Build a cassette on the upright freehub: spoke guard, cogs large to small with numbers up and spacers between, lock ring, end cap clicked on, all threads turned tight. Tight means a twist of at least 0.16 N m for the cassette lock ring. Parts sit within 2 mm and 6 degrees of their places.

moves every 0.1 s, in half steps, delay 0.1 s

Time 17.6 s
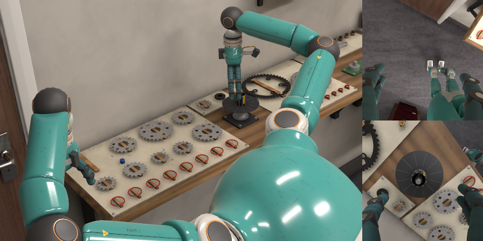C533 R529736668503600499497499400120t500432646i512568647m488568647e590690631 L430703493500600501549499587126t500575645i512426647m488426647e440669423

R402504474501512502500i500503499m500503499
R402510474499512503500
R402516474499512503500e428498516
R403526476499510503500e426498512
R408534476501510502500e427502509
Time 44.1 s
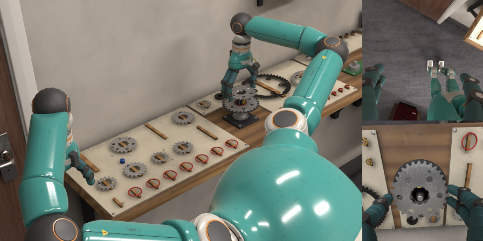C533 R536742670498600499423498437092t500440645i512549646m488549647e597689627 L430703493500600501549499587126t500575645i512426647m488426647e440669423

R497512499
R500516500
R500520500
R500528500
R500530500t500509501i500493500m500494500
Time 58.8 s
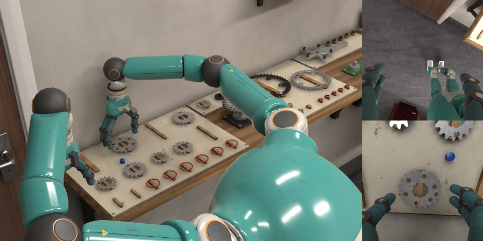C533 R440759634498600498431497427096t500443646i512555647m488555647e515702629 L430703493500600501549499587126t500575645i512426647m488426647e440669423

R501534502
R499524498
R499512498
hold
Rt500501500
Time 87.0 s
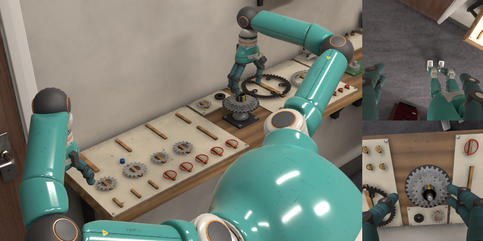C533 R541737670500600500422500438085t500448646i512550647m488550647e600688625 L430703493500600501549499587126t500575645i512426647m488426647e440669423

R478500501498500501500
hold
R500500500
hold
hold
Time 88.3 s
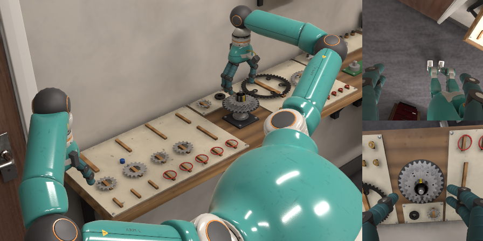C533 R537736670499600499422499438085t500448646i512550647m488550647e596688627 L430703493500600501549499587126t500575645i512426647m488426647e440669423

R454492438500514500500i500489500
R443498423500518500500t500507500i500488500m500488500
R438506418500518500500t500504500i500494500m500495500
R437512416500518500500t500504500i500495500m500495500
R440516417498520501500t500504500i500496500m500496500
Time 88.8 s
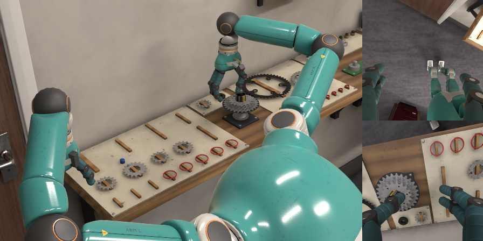C533 R524736653499600500414499449058t500461646i512536647m488535647e594688628 L430703493500600501549499587126t500575645i512426647m488426647e440669423

R440522417498520501500t500505500
R441524419498520501500t500503499i500497499
R439526420498518501500t500510498i500492498m500493498
R439526420498518501500t500502500i500499500m500499500
R441526419500520500500e428504520
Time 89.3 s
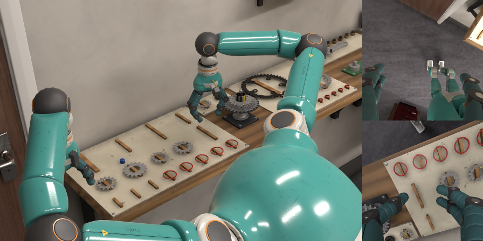C533 R507741631499600500406499466046t500468645i512531646m488531647e582689634 L430703493500600501549499587126t500575645i512426647m488426647e440669423

R441526419500520500500t500497501
R439524420498518501500
R441528419498518501500m500501500
R441526419500520500500
R442526421500520500500
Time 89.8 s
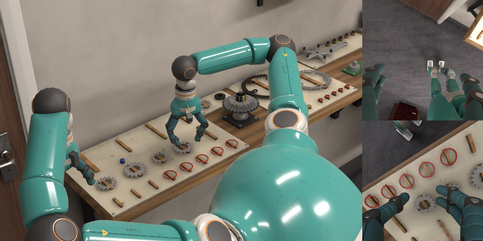C533 R491749609499600500402499483046t500468645i512531647m488531647e559691639 L430703493500600501549499587126t500575645i512426647m488426647e440669423

R443528425498518501500
R461534448498512501500
R481538473499506503500e470512496
R496526491e493504499
hold
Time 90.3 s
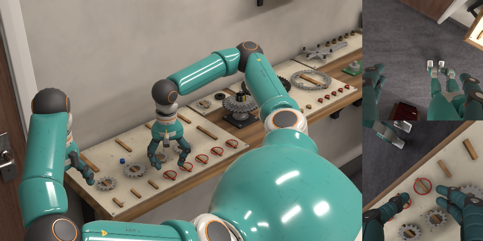C533 R479757593499600500400499496046t500468646i512531647m488531647e539696638 L429703493500600501549499587126t500575645i512426647m488426647e440669423

R500500500500500500500
hold
R500502500
R500516500
R499532498
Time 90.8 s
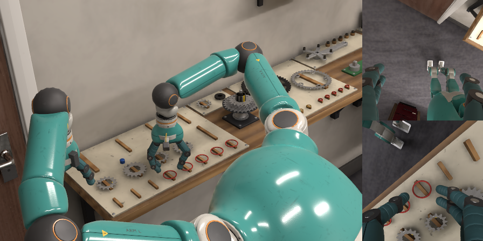C533 R479759593499600500400499496046t500468646i512531647m488531647e539696638 L430703493500600501549499587126t500575645i512426647m488426647e440669423

R497532499
R498524501
R500512500
hold
hold
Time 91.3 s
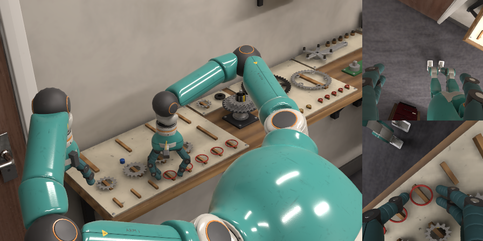C533 R478765593499600500400499496046t500468645i512531647m488531647e538699638 L430703493500600501549499587126t500575645i512426647m488426647e440669423

Rt500504500i500496500m500495500
Rt500505500i500495500
Ri500495500m500495500
Rt500505500i500495500m500495500
Rt500505500i500495500m500495500
Rt500501500i500495500m500494500
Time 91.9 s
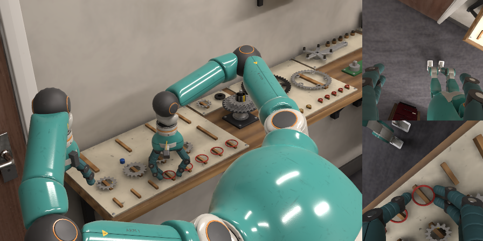C533 R478765592499600500400499496036t500473646i512526647m488526647e538699638 L430703493500600501549499587126t500575645i512426647m488426647e440669423

Rt500502499i500498499m500498499
Rt500506498i500496498m500497498
Rt500509497i500495498m500496498
R500498500t500509498
R500494500t500508498m500495499
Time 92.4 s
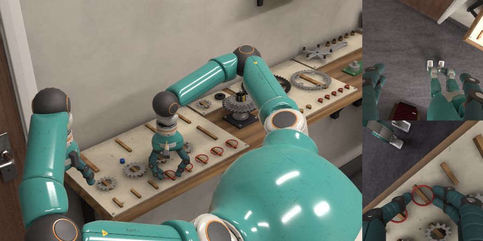C533 R478765592499600500400499496034t500473645i512524646m488524646e538699638 L430703493500600501549499587126t500575645i512426647m488426647e440669423

hold
hold
R500498500
hold
hold
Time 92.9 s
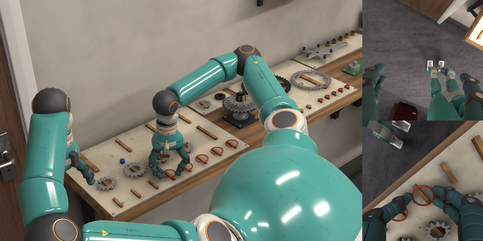C533 R478764592499600500400499496034t500474645i512525646m488524646e538698638 L430703493500600501549499587126t500575645i512426647m488426647e440669423

hold
R503478507
R513456518
R533460542
R551478567
R559488581
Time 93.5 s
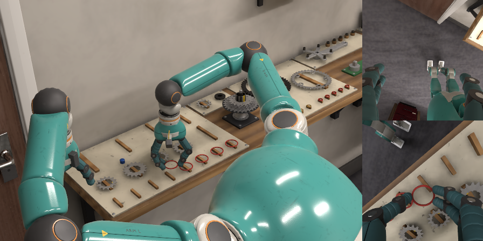C533 R482757597498600500400498496034t500474645i512525646m488524646e544695639 L429703493500600501549499587126t500575645i512426647m488426647e440669423

R563490584
R562488582
R561482580
R560476578499500498500
R558470579
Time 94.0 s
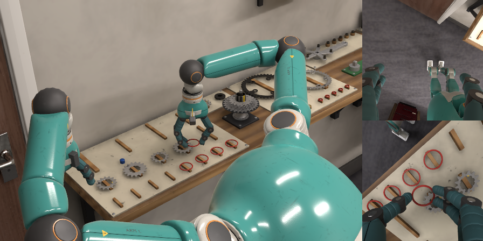C533 R499754619498600500400498496034t500474645i512525646m488524646e572692638 L430703493500600501549499587126t500575645i512426647m488426647e440669423

R557464577
R557458575500500500500
R556454573
R554454574
R555460576
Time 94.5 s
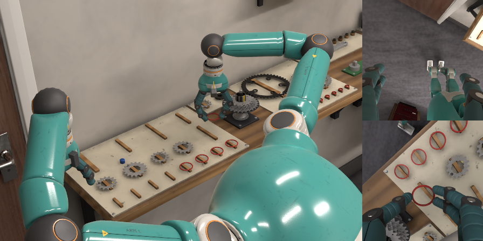C533 R514743640499600499400498496034t500474645i512525646m488524646e589688631 L430703493500600501549499587126t500575645i512426647m488426647e440669423

R557468577e527502487
R560478578500500500500
R559490581
R557504577
R551514567
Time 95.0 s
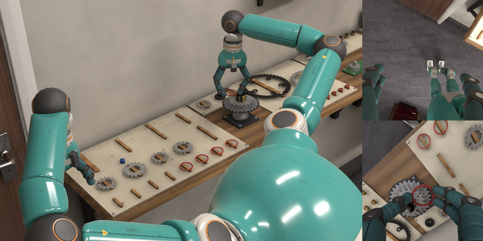C533 R530736661498600498400498496034t500474645i512525646m488524646e596688627 L430703493500600501549499587126t500575645i512426647m488426647e440669423

R530528541
R509536516
R501524502
R500508500
hold
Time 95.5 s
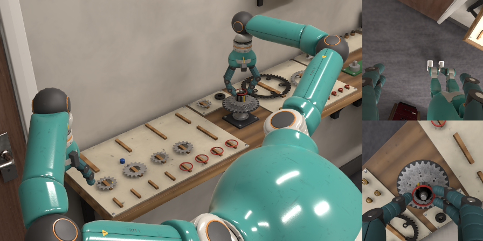C533 R538742671499600498400499496034t500474645i512525646m488524646e597688626 L430703493500600501549499587126t500575645i512426647m488426647e440669423

hold
R499504498
R499508498
R500512500
R501514502
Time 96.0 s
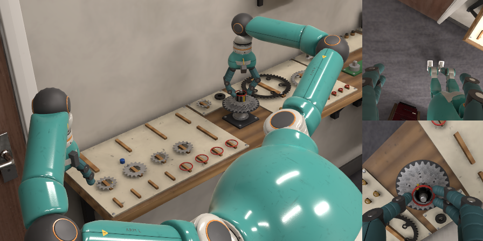C533 R538743671499600499400499496034t500474645i512525646m488524646e598688626 L430703493500600501549499587126t500575645i512426647m488426647e440669423

R500516500
R500518500t500505499i500496499m500496499
R500512500t500502500i500499500m500499500
Rt500499500i500501500m500501500
Rt500498500i500502500m500502500
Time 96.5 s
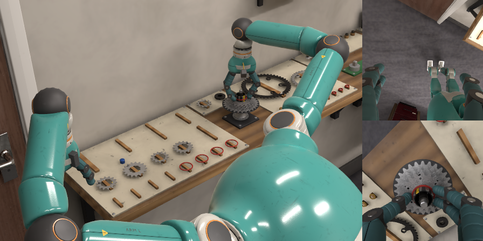C533 R538747671499600499400499496035t500473645i512525646m488525646e598688626 L430703493500600501549499587126t500575645i512426647m488426647e440669423

Rt500497500i500503500m500503500
Rt500497500i500503500m500503500
hold
Rt500498500
Rt500498500
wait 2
R500476500t500490500i500508500m500509500
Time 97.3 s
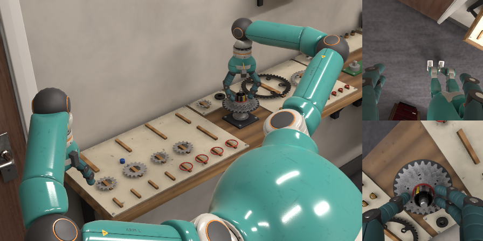C533 R538747671499600499400499496043t500469645i512529647m488528647e598688626 L430703493500600501549499587126t500575645i512426647m488426647e440669423

R497450497t500479499i500517500m500517500
R479444483500494500500t500483500i500518500m500518500
R459454464500486500500t500490500
R438474447500482500500
R425490438500478500500
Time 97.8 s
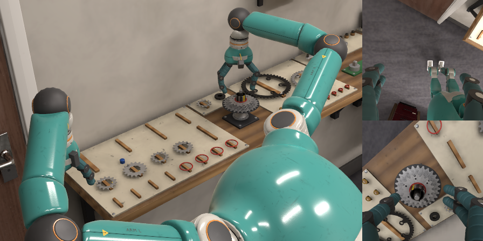C533 R533736667499600499400498491077t500451645i512545647m488545647e596688627 L430703493500600501549499587126t500575645i512426647m488426647e440669423

R419502434500476500500
R418508432500476500500
R418514432498476501500
R421518433499476503500
R422522435501476502500
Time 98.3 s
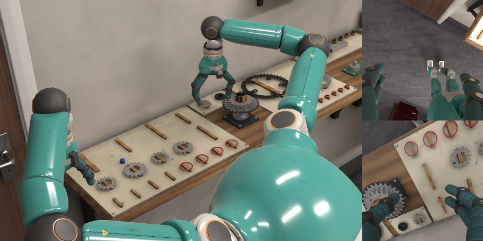C533 R511737649499600499405499470080t500451645i512548647m488547647e584689633 L430703493500600501549499587126t500575645i512426647m488426647e440669423

R422522435501476502500e431504518
R422524435498476501500
R422522435498476501500
R422526435500476500500
R422524435501476502500
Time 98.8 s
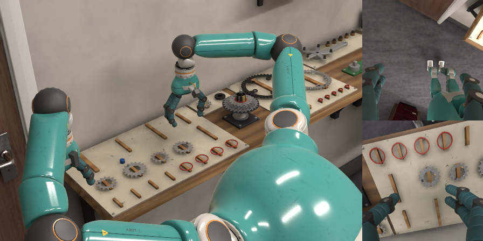C533 R490743631499600498414498449080t500451645i512548647m488547647e565691638 L430703493500600501549499587126t500575645i512426647m488426647e440669423

R422524435499476503500
R422524435499476503500e411508493
R422524435501476502500
R422522435501476502500
R423526434500478500500
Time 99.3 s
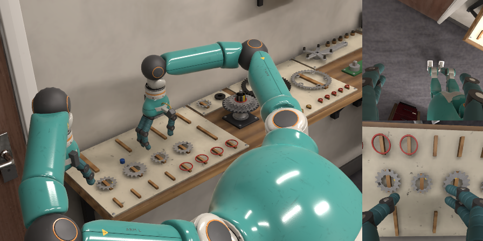C533 R468749613498600498428498431080t500451645i512548647m488547647e540695638 L430703493500600501549499587126t500575645i512426647m488426647e440669423

R429528440500478500500
R450534459501484502500
R475536479499492503500
R492524493
hold
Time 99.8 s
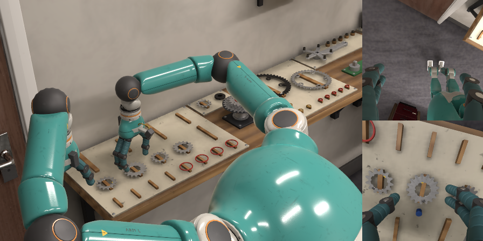C533 R452758601498600498440498420080t500451645i512548647m488547647e521700632 L429703493500600501549499587126t500575645i512426647m488426647e440669423

hold
hold
R496518502502500499500
R495534503
R496532500e492508497
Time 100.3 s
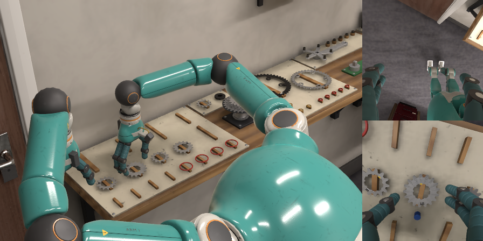C533 R452762600498600499441498420080t500451645i512548647m488547647e521701632 L430703493500600501549499587126t500575645i512426647m488426647e440669423

R499522498
hold
R500504500
Rt500506500i500495500m500495500
hold
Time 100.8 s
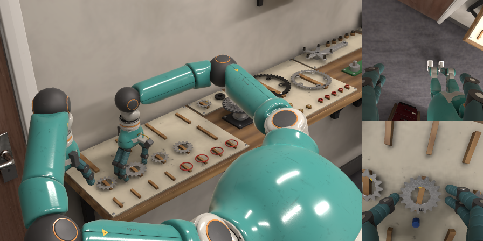C533 R452765600498600499441498419080t500451645i512548647m488547647e520703632 L430703493500600501549499587126t500575645i512426647m488426647e440669423

Ri500495500m500495500
Ri500495500m500495500
Rt500504500i500495500m500495500
Rt500499500i500495500m500495500
Ri500495500m500495500
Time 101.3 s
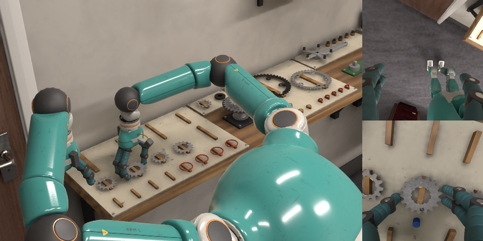C533 R452765600499600499441499420070t500454645i512540647m488540647e520703632 L430703493500600501549499587126t500575645i512426647m488426647e440669423

Ri500495500m500495500
Ri500495500m500495500
Ri500495500m500501500
Rt500505501i500499500m500499500
Rt500509500i500497499m500496499
Rt500511500i500495499m500494499
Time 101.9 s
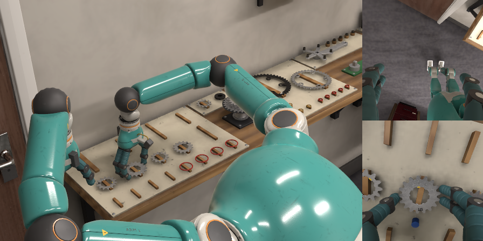C533 R451765600498600499441498420068t500452645i512536647m488537647e520703632 L430703493500600501549499587126t500575645i512426647m488426647e440669423

Rt500509500
R500502500t500510500i500494500m500494500
R500500500
R500498500
R500494500
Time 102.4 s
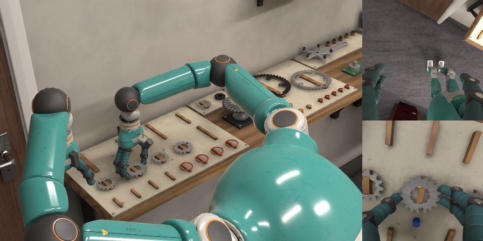C533 R452765600499600499441498420066t500454645i512537647m488537647e520703632 L430703493500600501549499587126t500575645i512426647m488426647e440669423

hold
R500496500t500508500i500493499m500492499
hold
hold
hold
R500494500
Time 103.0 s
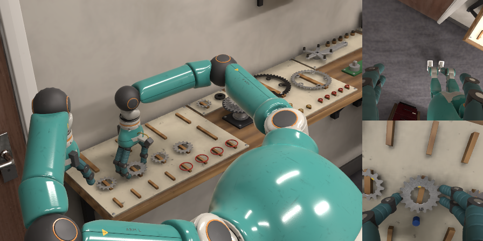C533 R452764600498600499441498420066t500454646i512537647m488537647e520703632 L430703493500600501549499587126t500575645i512426647m488426647e440669423

R501486502
R504476505
R511468510
R531472525500504500500
R552482542500506500500
